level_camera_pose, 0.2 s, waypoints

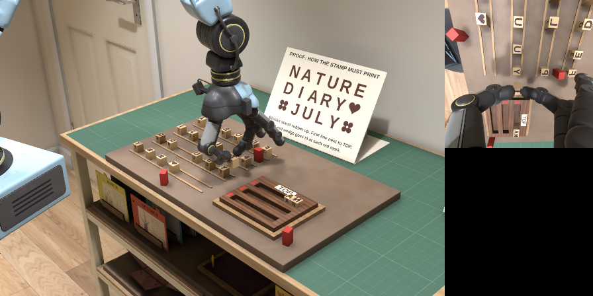R -8 618 1160, 3 100 3, 76 -4 65, 11, tips 0 -20 158, 30 113 167, 0 14 160, -30 113 166. Camera 695, -2 46 89, 100 5 0
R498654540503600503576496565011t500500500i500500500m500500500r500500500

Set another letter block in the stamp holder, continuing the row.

R506655530503600502576496565000t500501499m500497499r500500499
